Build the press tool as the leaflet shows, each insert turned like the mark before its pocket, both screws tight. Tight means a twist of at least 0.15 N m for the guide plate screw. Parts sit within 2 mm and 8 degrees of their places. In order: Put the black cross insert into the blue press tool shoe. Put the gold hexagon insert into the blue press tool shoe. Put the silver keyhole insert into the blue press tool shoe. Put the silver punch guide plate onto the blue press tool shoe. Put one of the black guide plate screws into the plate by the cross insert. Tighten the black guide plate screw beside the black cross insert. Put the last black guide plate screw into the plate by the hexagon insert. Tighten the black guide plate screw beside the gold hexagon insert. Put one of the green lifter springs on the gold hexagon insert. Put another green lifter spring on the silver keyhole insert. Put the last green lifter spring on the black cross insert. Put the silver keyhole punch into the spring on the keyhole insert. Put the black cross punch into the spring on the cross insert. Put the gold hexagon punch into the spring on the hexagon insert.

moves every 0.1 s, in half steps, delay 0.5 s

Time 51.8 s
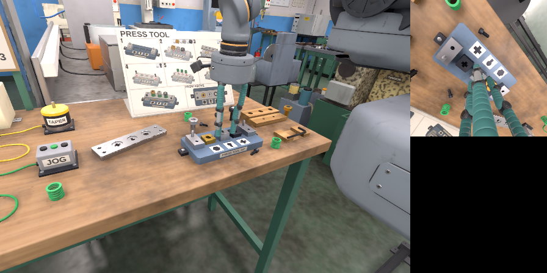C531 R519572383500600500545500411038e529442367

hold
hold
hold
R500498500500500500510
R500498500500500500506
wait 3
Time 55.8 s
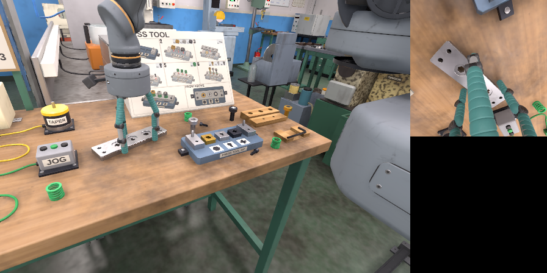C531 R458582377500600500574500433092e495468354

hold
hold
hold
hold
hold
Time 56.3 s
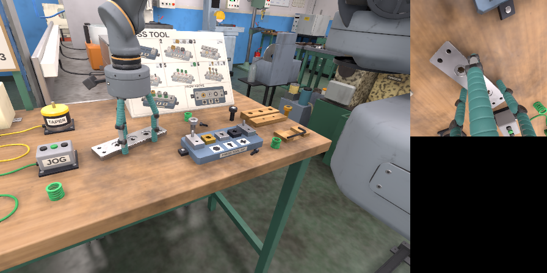C531 R458582377500600500574500433086e495468354

R516484501500480498500
R534466503500456498500
R547440510502434502500
R559420511502422502500
R567426510500414500500
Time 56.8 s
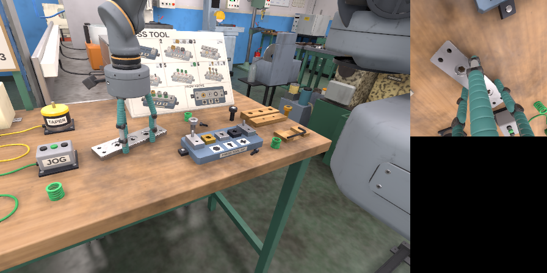C531 R458582377499600500574500433079e495468354

R569446510500410498500
R569468512500408498500
R569480512500406500500
R569488512500408500500
R571492510500406500500
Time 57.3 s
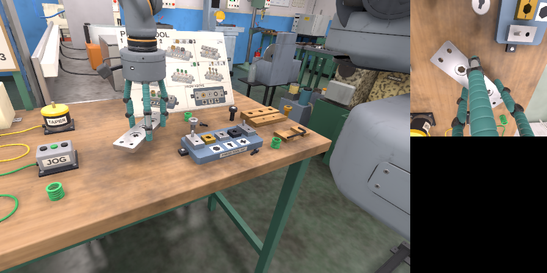C531 R471569379500600500600500491079e505452355

R571492510498408498500
R571492510498408498500
R569492510500408500500
R571494510500408500500
R569494508500410498500
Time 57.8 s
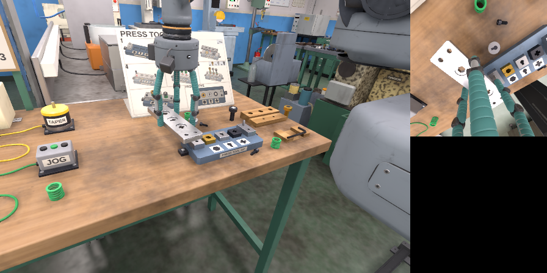C531 R488566382500600501575500566079e515445359

R563496509498418498500
R549494506498436498500
R536494503500454498500
R518496500500474498500
R506496499
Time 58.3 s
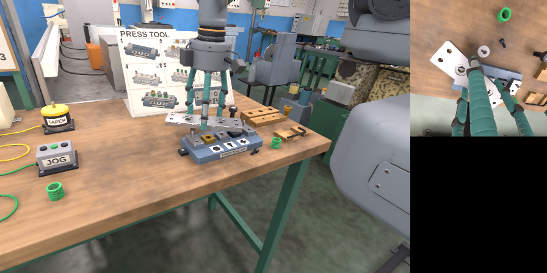C531 R507566385499600501495499600079e528440364

hold
hold
hold
hold
hold
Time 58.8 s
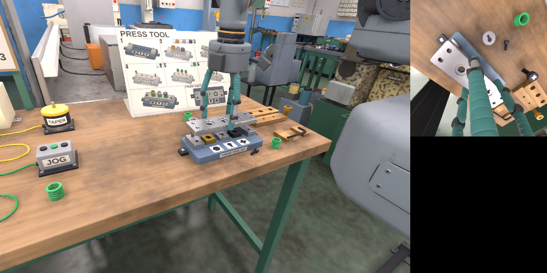C531 R517566386500600500450500587079e536439368

hold
R502492496
hold
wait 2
R502496500
R502500500
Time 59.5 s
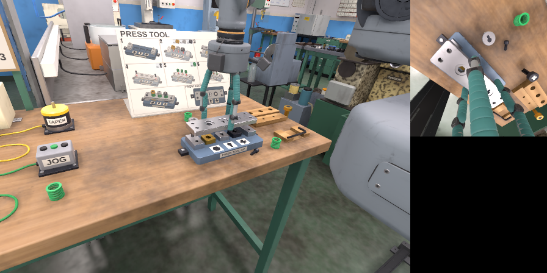C531 R517566386500600500451500587079e536439368

R502502500
R502504500
R500504498
R502504498
R502504498
R502504500
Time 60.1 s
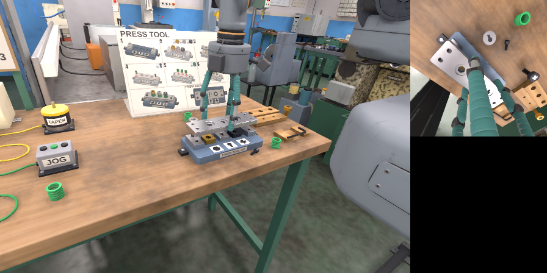C531 R517567386500600500451500587079e535439368

R500504498
R500504498
R502504500
R502504500
R502502498
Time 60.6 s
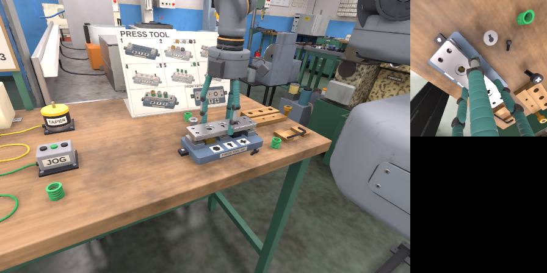C531 R517570386500600500451500587079e534442370

hold
hold
R500494500500500500500
hold
hold
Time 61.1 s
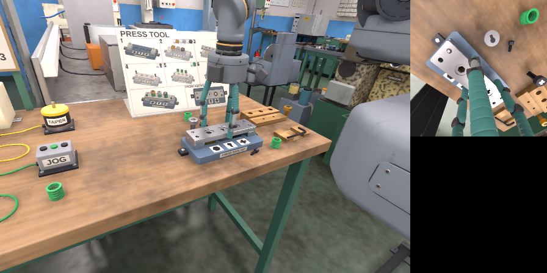C531 R517572386501600500451500587079e532444371

hold
R500500500500500500511
hold
hold
hold
hold
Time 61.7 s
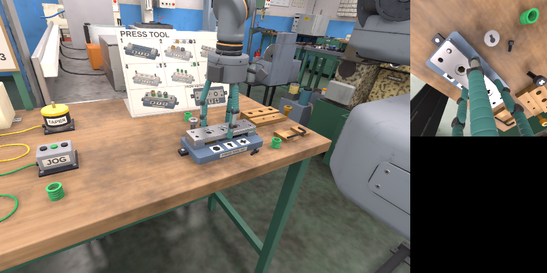C531 R517572386501600500451500587079e532444371

hold
R500488502500508502500
R497478506500518502500
R493474515500540500500
R488478521500562500500
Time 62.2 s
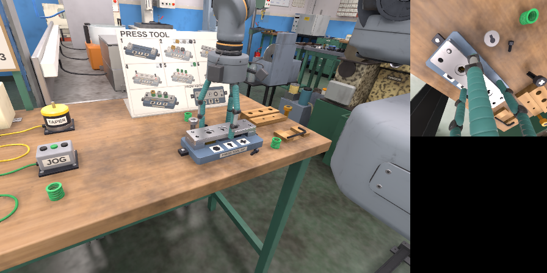C531 R517572386501600500451500587090e532444371

R483488532500582500500
R481500538500596500460
R479506540500602500460
R479504540500602500460
R479504540500604500460
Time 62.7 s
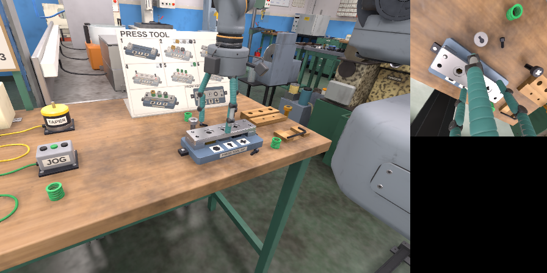C531 R516568388500600500471500596090e534441370

R479504540500604502460
R479504540502602502460
R479506538502602500463
R483512534502590500500
R486520529502572500500
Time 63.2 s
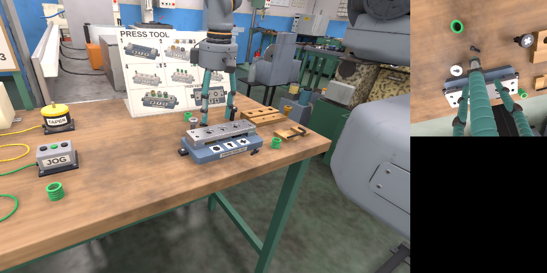C531 R510568399500600499567500574067e531446374

R490524519502548500500
R495524510500526502500
R498514504502510502500
hold
hold
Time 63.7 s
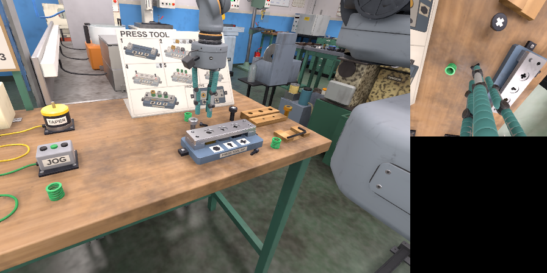C531 R505570408500600500600500502027e528451377

R500500498500500500500
R500502500
R498514500500498500500
R496524500500494500500
R496530500
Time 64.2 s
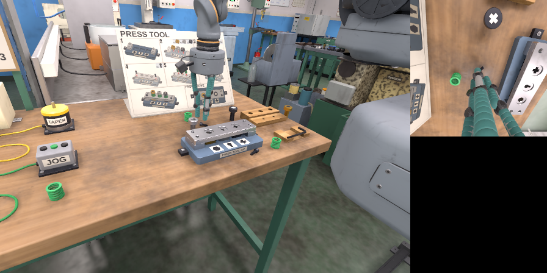C531 R505574410500600500599500484021e526455379

R498532500
R500524500
R500512500
R502504500
hold
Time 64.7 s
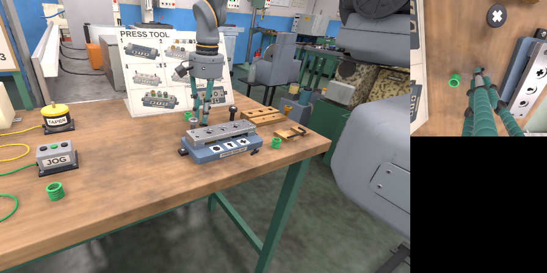C531 R504578410500600500599500487021e526457380

hold
R500500500500500500479
hold
hold
hold
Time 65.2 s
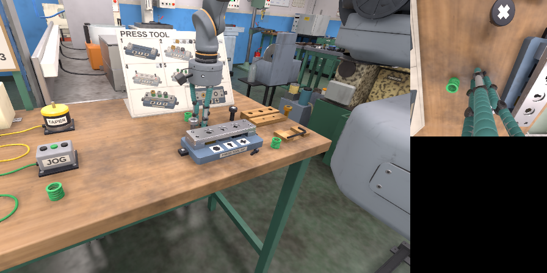C531 R504582410500600500599500487021e524461382

hold
hold
hold
hold
hold
hold
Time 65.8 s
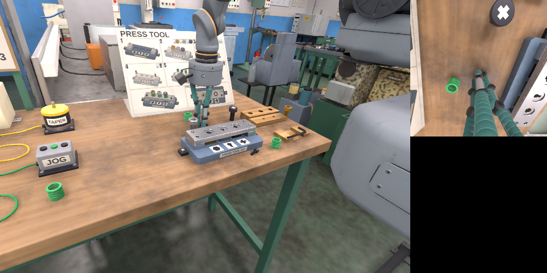C531 R504582410500600500599500487012e524461382

R500502502
hold
hold
R500482500500498500500
R502460500500494500500
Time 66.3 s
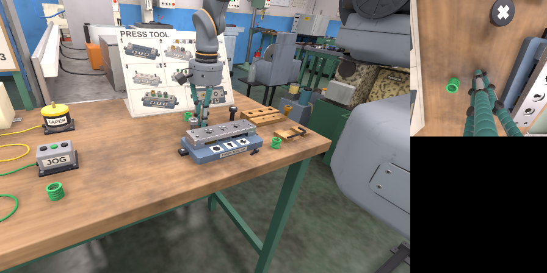C531 R504582410500600500599500487011e524461382

R508444495500482502500
R515440493498466504500
R525442488497446508500
R533452483495430512500
R536462479494434521500
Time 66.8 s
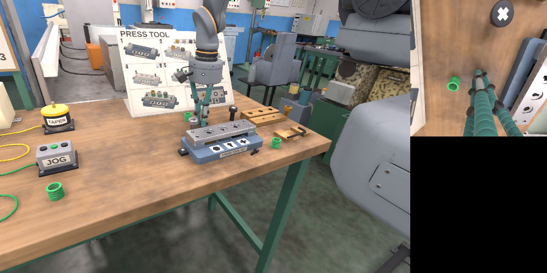C531 R504580410500600500599500488011e525460381

R540472474486450529500
R544482474479474538500
R544490474474496548500
R542494474473512555500
R540496476473522559500
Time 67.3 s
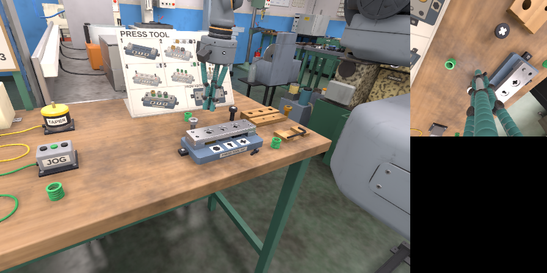C531 R510565407492600498594508533011e535447378

R540496476475530560500
R540498480479534560500
R541498482485538560500
R541498482489542559500
R543500484493544559500
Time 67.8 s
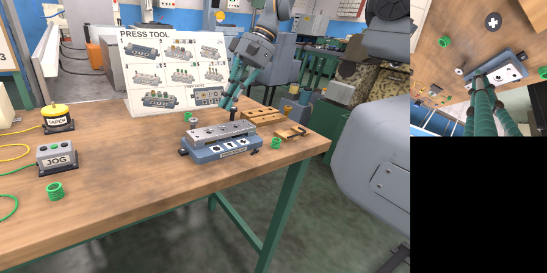C531 R522561399449583477576555534011e566447391

R543500486497542556500
R537502487500536550500
R529508487501528540500
R519512490502518526500
R510512495501510512500
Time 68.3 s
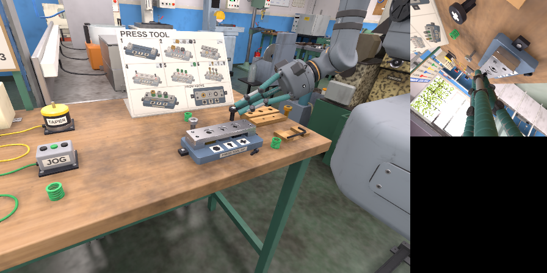C531 R532561394411545492545589505011e595465403

R504510498
hold
hold
hold
R500506502
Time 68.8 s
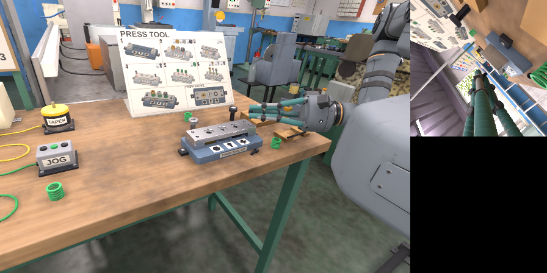C531 R540562391402509518509600498011e625503401

R498510504502500502500
R498514504
R498516502
R500514500
R500512500
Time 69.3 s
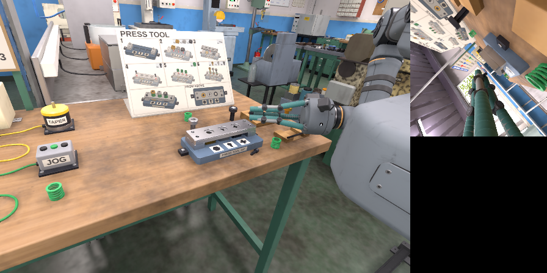C531 R540564391402509518509600498011e625504401

R500510500
R500508502500500498500
hold
R500502500
hold
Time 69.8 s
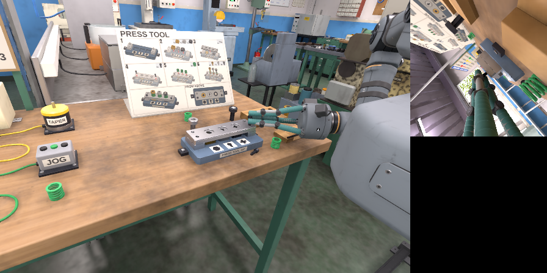C531 R540567392402508518508600499011e624507400

R500500500
R500500500500500500510
R500500500500500500508
hold
hold
hold
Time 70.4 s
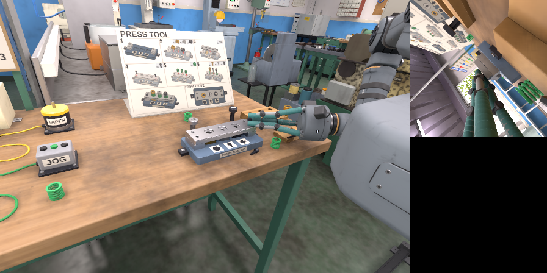C531 R540568392402509518509600499011e624508400

hold
R500500500
hold
R500500500500500500507
hold
R500498500
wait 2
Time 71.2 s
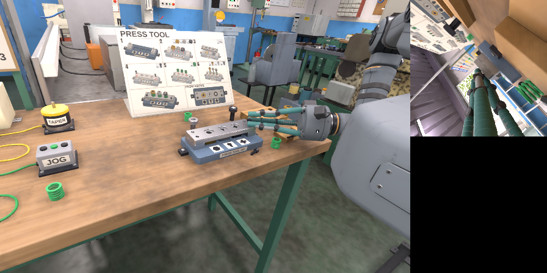C531 R540568392402509518509600499019e624508400

R508500499
R514498497
R518496498500500498500
R518488498497498494500
R516476497497492488500
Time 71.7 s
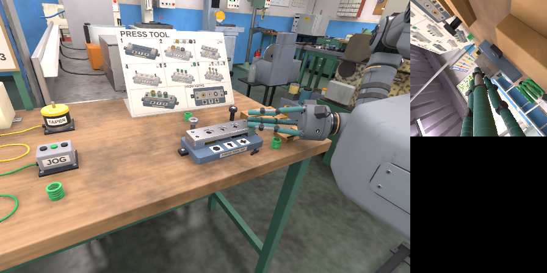C531 R540568392402509518508600499026e624508400

R514468495496488480500
R508464495497480470500
R499464494497472462500
R492472497500464454500
R486484497503460448500
